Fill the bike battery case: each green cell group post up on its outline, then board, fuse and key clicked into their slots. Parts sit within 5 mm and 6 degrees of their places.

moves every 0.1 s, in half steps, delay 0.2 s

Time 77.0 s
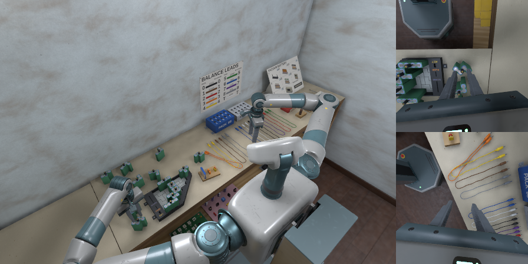C542 R575729489500600500489500599060e659665477 L415748377500600500428500430030e399683293

L500540497
L500544497
L500530497501500501470
L500514500
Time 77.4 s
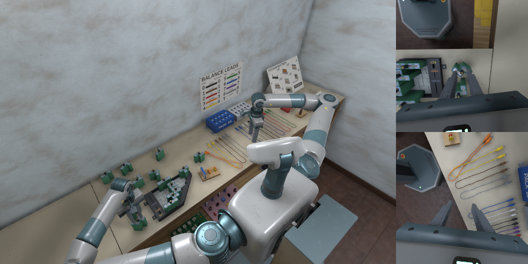C542 R575729489500600500489500599060e659665477 L415752377500600500428500430030e400684293

L501504499
hold
L501500499
L501482499
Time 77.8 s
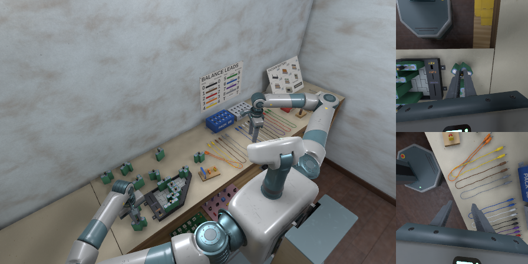C542 R575729489500600500489500599060e659665477 L415755377500600500428500430011e400685293

L501458499
L503420500500500500500
L506392503500502500500
L518382516500514500500
L534390537499532501500e488460563
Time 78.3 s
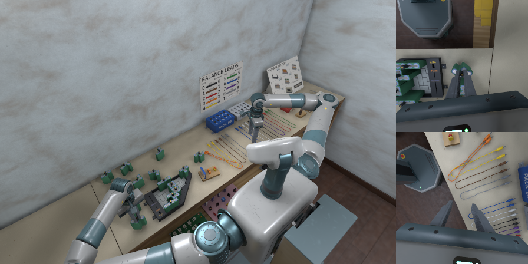C542 R575729489500600500489500599060e659665477 L415749377500600500428500430011e400683293

L556420569499558501500e483468600
L577452597499578501500e484474634
L591478613499594499500e491486656
L597490619499598499500e500494664
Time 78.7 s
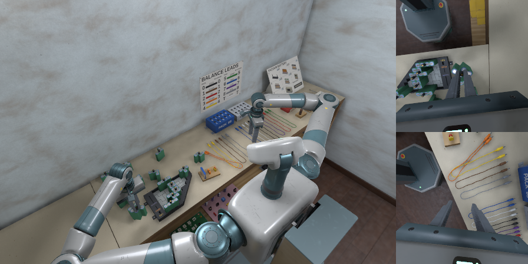C542 R575728488500600500489500599060e659665477 L420731382499600500418500443011e398677301

L588496605500588500500e506500643
L572500584503572500500e512500616
L545508551503546500500
L523516525501524499500
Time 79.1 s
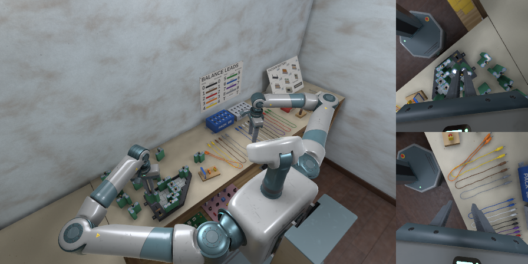C542 R575729489500600500489500599060e659665477 L435729402499600499400499494011e397675328

L510526507
L503530500
L500524497
hold
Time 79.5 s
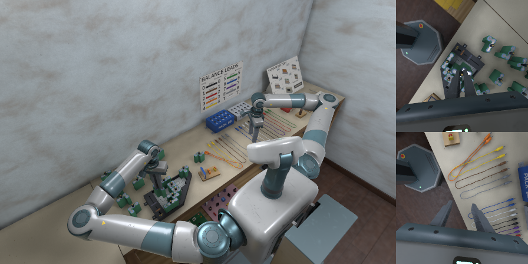C542 R575729489500600500489500599060e659665477 L441731409500600500401500514011e398677336

L500502497
hold
hold
L501508499500502500500
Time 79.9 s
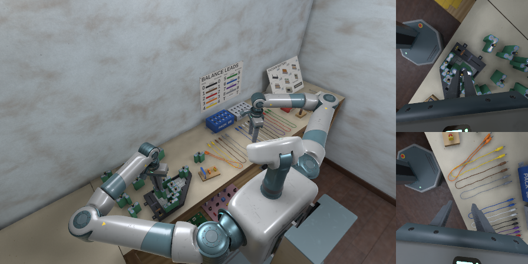C542 R575729489500600500489500599060e659665477 L441735409500600500401500514011e398679336

L501520499
L501540499
L500554497
L500566497
L500570497
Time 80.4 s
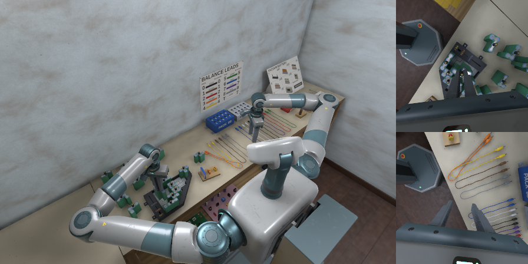C542 R575729489500600500489500599060e659665477 L441738409500600500401500515011e398680336

L500562497
L500550497
L500530497
hold
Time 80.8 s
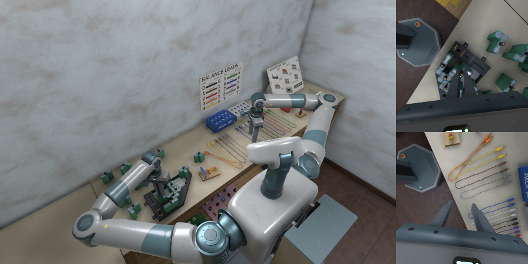C542 R575729489500600500489500599060e659665477 L441750409500600500401500515011e398687336

hold
hold
L501500499500500500510
L501500499500500500509
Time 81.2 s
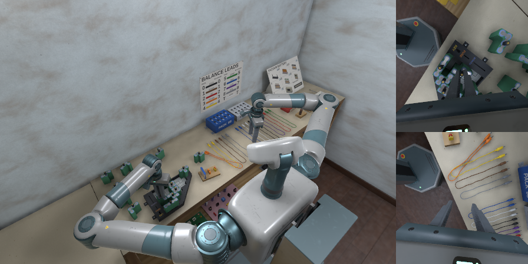C542 R575729489500600500489500599060e659665477 L441753409500600500401500515011e398689335

hold
hold
L500488497
L500470497
L497452500
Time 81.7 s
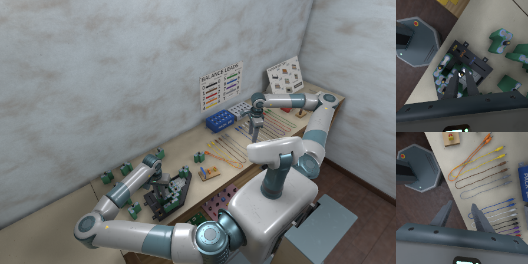C542 R575729489500600500489500599060e659665477 L441754409500600500401500515020e399689336

L493442502501498501500e500468506
L472448512503488500510e499468499
L441468525506474500500
L405486543510458498500
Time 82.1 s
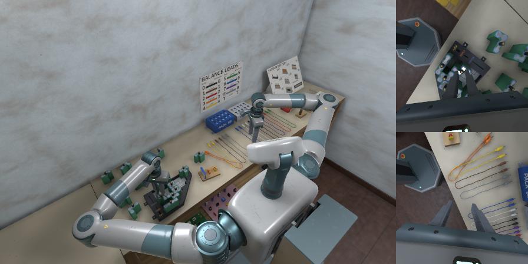C542 R575729489500600500489500599060e659665477 L440747409500600500401500515020e398686336

L375496558514446500500
L354498566516438501500
L345498569516434504500
L341498570516432507500
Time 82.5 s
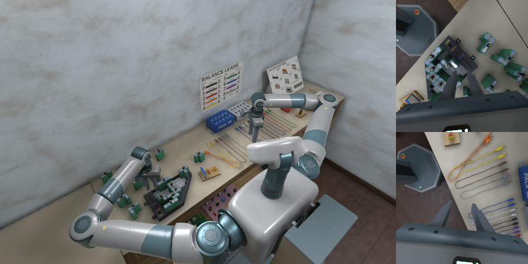C542 R575729489500600500489500599060e659665477 L427743416500600504400500494030e398684333

L342498572516432509500
L341498573516432512500
L341496573516432512500e512496560
L341496573515432514500e517490579
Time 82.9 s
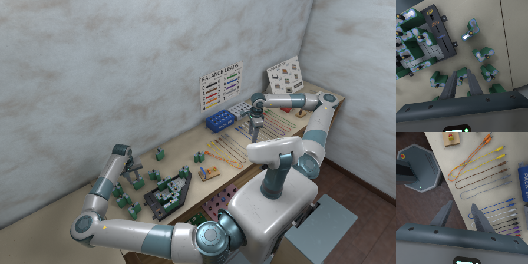C542 R575729489500600500489500599060e659665477 L401743428495599512410501457030e398685336

L341496573513432515500e524492597
L349500570510434515500
L359502565510438515500
L386510552506450514500
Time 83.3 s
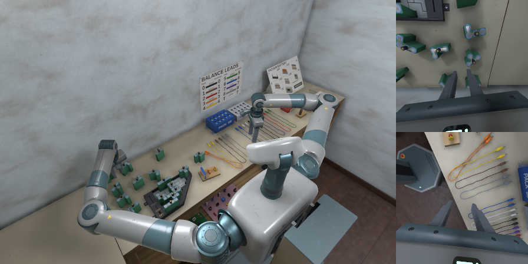C542 R575729489500600500489500599060e659665477 L374743441484598515434500425030e401684347

L420518535506464511500
L454520520503480508500
L478514506
L493506502502496504500
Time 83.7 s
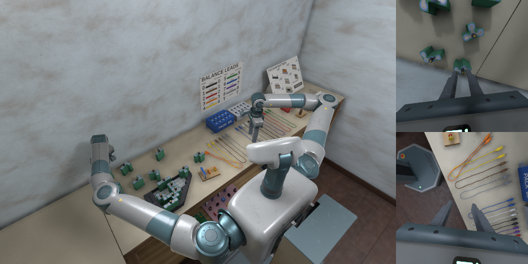C542 R575729489500600500489500599060e659665477 L354745451474596512460500409030e408683365

L499500499
hold
hold
L500520497
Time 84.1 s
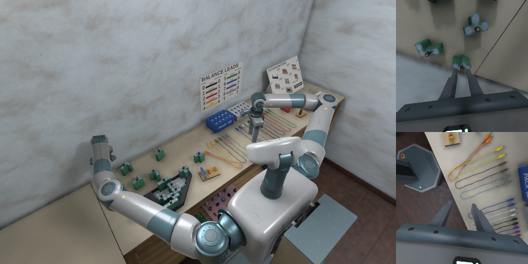C542 R575729489500600500489500599060e659665477 L351747452471595511464500407030e409684368

L500540497
L500544497
L500532497500500500470
L500514497
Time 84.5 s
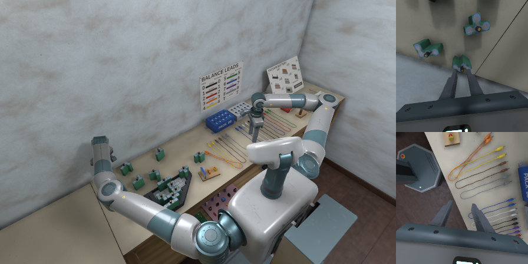C542 R575729489500600500489500599060e659665477 L351750452471595511464500407030e409686368

hold
L503502497
L503498497
L503478497
